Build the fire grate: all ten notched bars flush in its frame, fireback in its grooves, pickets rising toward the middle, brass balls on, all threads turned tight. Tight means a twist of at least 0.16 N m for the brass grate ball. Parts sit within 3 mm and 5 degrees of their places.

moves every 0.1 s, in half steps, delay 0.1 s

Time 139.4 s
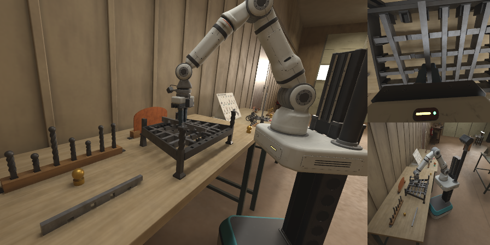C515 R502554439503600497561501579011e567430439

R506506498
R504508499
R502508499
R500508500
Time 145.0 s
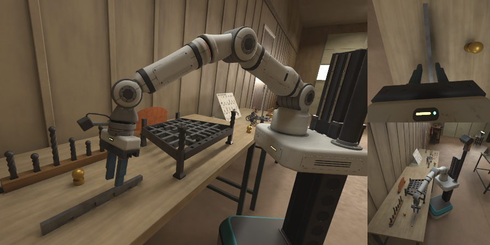C515 R459570349489598484421501562033e541474396

hold
hold
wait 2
R496504495
R490510489
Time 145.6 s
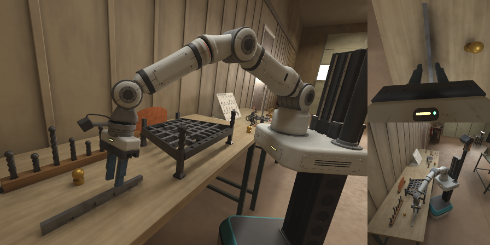C515 R459571349488598484422501562033e541475396

R479520480
R472526471501500502500
R478530476
R487528485
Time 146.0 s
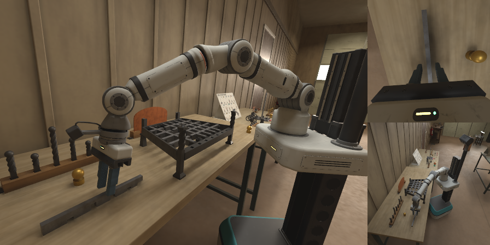C515 R454576344488598485422500562033e539486393

R494520496
R499514498
hold
hold
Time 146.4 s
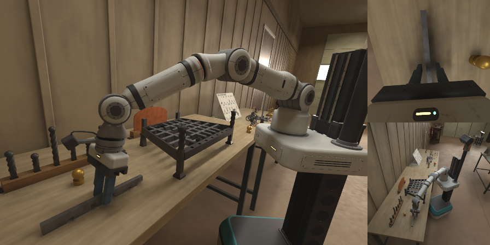C515 R453579343488598485422500562033e538489393

hold
R500500500500500500466
hold
hold
hold
